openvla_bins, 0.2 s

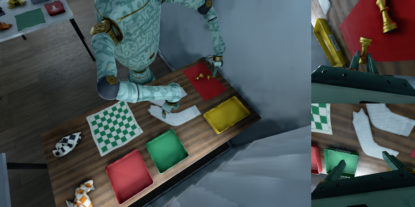R 83 35 850, 0 42 91, 56 -75 35, 110. L 468 -228 1125, 2 85 53, 20 -52 83, 20. Base. Camera 1005, 0 -42 -91

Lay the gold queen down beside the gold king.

128 128 128 128 128 128 255 131 121 133 139 109 119 28 128 128 128
